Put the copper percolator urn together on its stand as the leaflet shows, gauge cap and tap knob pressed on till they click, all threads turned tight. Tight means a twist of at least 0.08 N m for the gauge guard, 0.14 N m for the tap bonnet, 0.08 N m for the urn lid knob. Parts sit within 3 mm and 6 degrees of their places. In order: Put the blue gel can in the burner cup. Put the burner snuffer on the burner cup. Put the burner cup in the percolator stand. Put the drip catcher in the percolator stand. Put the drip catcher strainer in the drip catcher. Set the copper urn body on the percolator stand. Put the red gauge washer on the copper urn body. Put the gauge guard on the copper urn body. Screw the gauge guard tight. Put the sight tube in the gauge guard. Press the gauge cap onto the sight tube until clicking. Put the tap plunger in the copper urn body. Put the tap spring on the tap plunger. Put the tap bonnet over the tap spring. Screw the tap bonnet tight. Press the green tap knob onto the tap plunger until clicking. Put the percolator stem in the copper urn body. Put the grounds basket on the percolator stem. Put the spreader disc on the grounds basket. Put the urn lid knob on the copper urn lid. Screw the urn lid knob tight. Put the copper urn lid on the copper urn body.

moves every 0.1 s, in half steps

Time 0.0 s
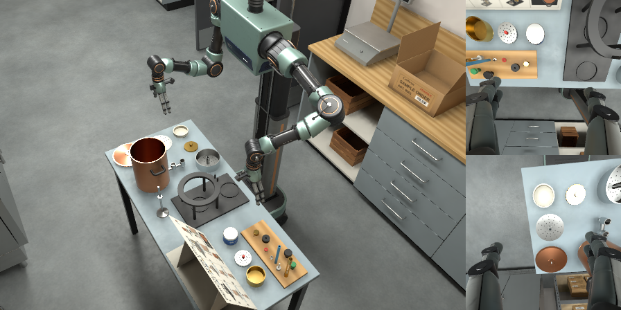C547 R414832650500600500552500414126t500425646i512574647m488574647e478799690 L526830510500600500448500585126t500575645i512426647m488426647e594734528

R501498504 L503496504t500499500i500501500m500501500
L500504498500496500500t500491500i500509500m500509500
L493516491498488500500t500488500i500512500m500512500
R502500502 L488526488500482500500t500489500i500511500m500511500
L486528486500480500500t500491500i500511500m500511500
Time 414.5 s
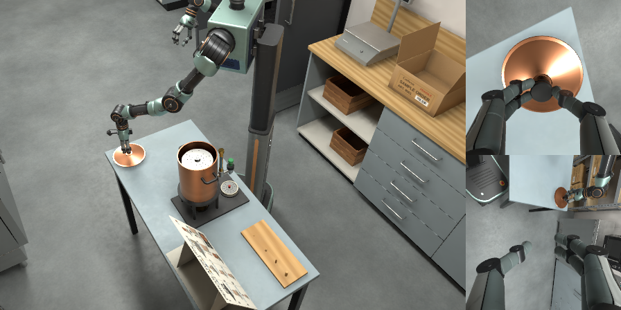C547 R434789727464582455438443446035t500473645i512525647m488525647e523781764 L370880614500600500498500600026t500521645i512479646m488476646e440786601

L504498497500608500500i500511497m500512497
L504498497500608500500
L504498497500608500500
L502498498500610500500
L502498498500608500500
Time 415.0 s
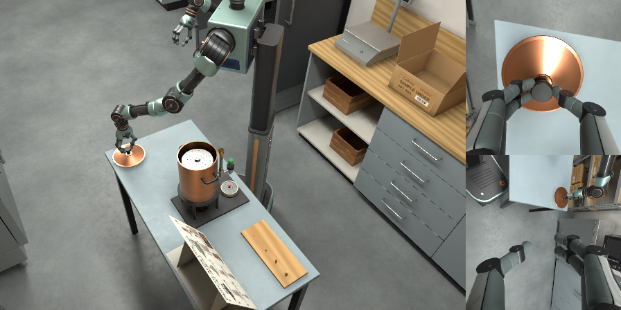C547 R434789727464582455438443446035t500473645i512525647m488525647e523781764 L370880614500600499584500554026t500521645i512479646m488476646e441786601

L502498500502606500500
L502498500502610498500
L502498500500610500500
L500498500500608500500
L502498500500608500500
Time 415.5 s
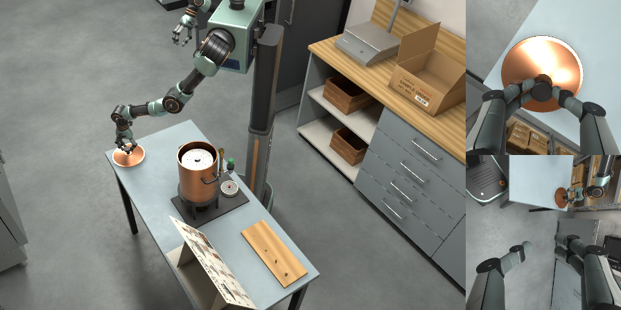C547 R434789727464582455438443446035t500473645i512525647m488525647e523781763 L370880614500600500591500458026t500521645i512479646m488476646e441786601

L502498500500610500500
L502498500500610498500
L502498500500608498500
L502498500500610500500
L504498499500608500500
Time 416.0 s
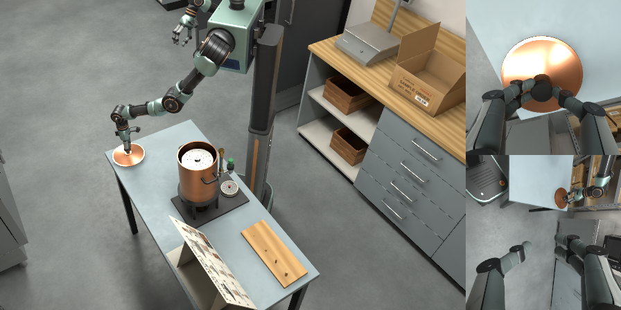C547 R434789727464582455438443446035t500473645i512525647m488525647e523781763 L370880614500600500513500401026t500521645i512479646m488476646e440786601

L504498499500610500500
L504498499500608498500
L502498498500608498500
L502496498500610500500t500492498i500505499m500506499
L502496498500610500500t500501500i500501500m500501500
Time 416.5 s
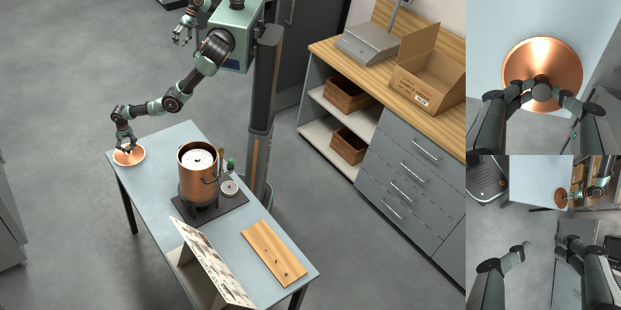C547 R434789727464582455438443446035t500473645i512525647m488525647e523781764 L370880614500600500423500437026t500521645i512479647m488476647e440786601

L502496500500586500500t500502500i500499500m500499500
L502496500500546500500t500503500i500497500m500497500
L502496498500494500500t500503500i500496500m500496500
L502496498500436500500t500506500i500494500m500494500
L502498500500400502500i500495500m500498500
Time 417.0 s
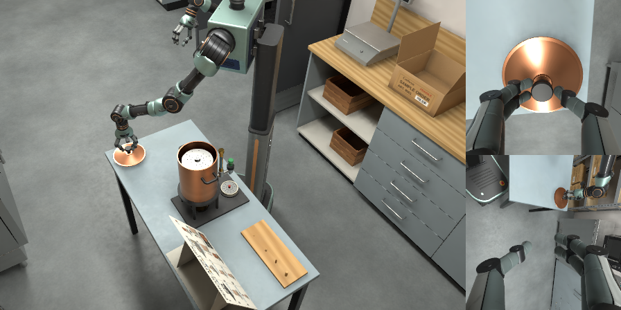C547 R434789727464582455438443446035t500473645i512525647m488525647e523781764 L370879614501600499412500453035t500526646i512475647m488472647e440786601

L502498500500390502500
L502498500500390500500
L502498498500390500500
L502498498500388500500
L504498497500388500500
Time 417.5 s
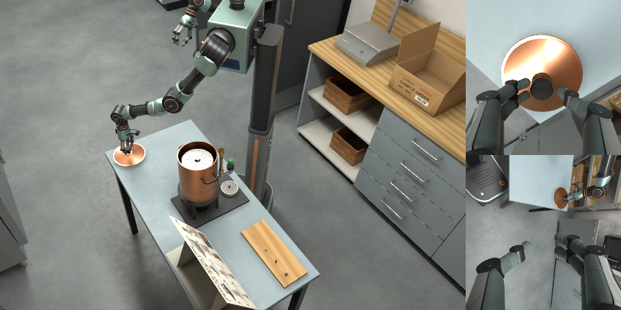C547 R434789727464582455438443446035t500473645i512525647m488525647e523781764 L370880614501600500495500400041t500530646i512472647m488471647e440786601

L502498500500388502500
L502498500498392502500
L502498500500390500500
L502498500500388500500
L502498498500388500500
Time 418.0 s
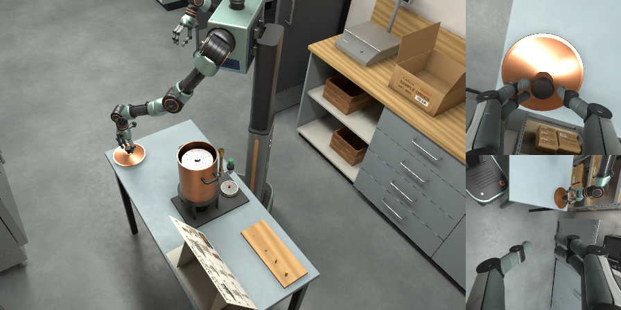C547 R434789727464582455438443446035t500473645i512525647m488525647e523781764 L370880614501600500584499445041t500530646i512472647m488471647e440786601

L502496500500392500500
L502496498500390502500
L502498498500388502500
L504500497500388500500
L502498500500388500500
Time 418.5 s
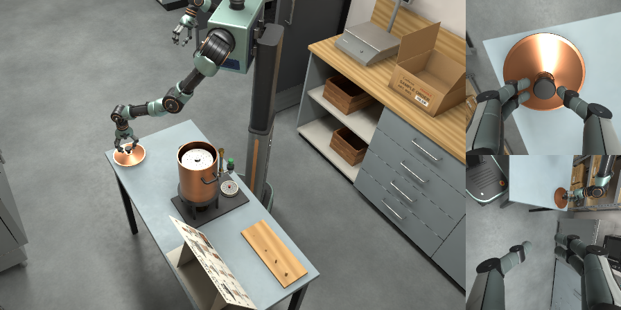C547 R434789727464582455438443446035t500473645i512525647m488525647e523781764 L370880614500600500590500543041t500530646i512472647m488471647e441786601

L502498500498390500500
L502498500498390500500
L502498500500390502500
L502498500500390502500
L504498497500388500500t500495500i500505500m500506500
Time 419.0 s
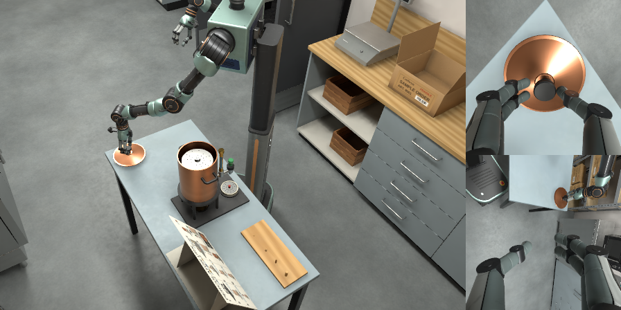C547 R434789727464582455438443446035t500473645i512525647m488525647e523781764 L370880614500600500509500600041t500530646i512472647m488471647e441786601

L502496498500390500500
L502498498500390500500t500495500i500505500
L502498498498388502500t500500499i500506500m500506500
L502498498498416500500t500501500i500505500m500506500
L502498500500460500500i500505500m500506500
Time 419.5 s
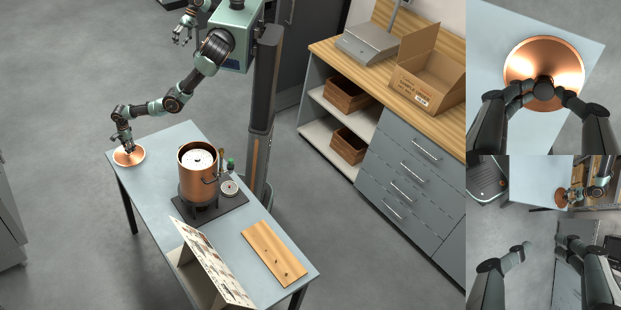C547 R434789727464582455438443446035t500473645i512525647m488525647e523781764 L370880614501600499423501564031t500527645i512479647m488479647e441786601

Li500502500m500506500
Lt500494498i500504498m500505498
Lt500488497i500508497m500508497
L502498500t500483495i500511496m500511495
L502498500500504500500t500478492i500515495m500516494
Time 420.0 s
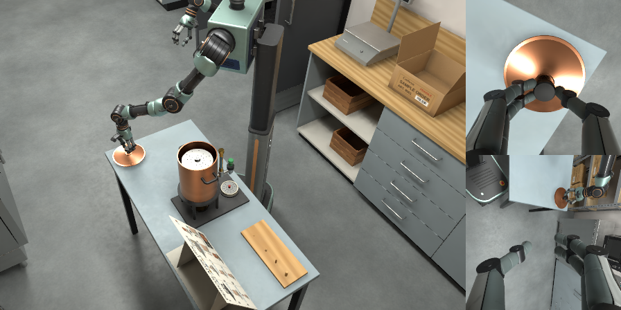C547 R434789727464582455438443446035t500473645i512525647m488525647e523781764 L370880614500600500421501561027t500525645i512481646m488481647e440786601

L502498500500512500500t500478491i500516494m500517493
L502498500500540500500t500477491i500518494m500519493
L502498500500576500500
L502498500502598500500
L502500502502606500500
